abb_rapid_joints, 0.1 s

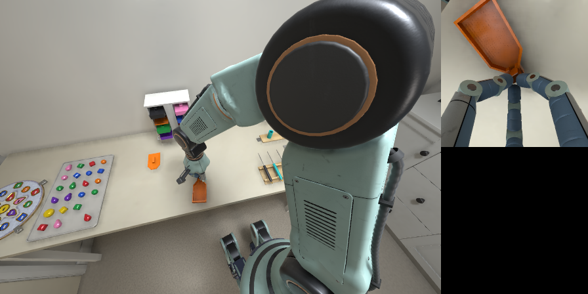R joints -23 12 120 -7 38 17, 350 157 48, 0 1 -100, 98 18 0, 5, tips 0 -11 147, 10 6 147, -9 5 147. Torso joints 170. Base. Camera 49 183 612, 57 -22 -79, -37 -93 0
MoveAbsJ [-23.1,11.8,120.0,-6.5,38.0,17.2], vmax, fine, tool0;
g_MoveTo 5.3;
Set_thumb [0.0,-10.8,146.7];
Set_index [9.6,5.7,146.9];
Set_middle [-8.7,4.7,147.3];
Set_torso [169.6];
Set_base [0.0,0.0,0.0];

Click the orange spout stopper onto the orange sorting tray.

g_MoveTo 0.0;
Set_thumb [0.0,-5.8,146.7];
Set_index [4.6,2.7,146.9];
Set_middle [-4.1,2.5,147.2];
Set_base [-0.1,0.0,0.0];
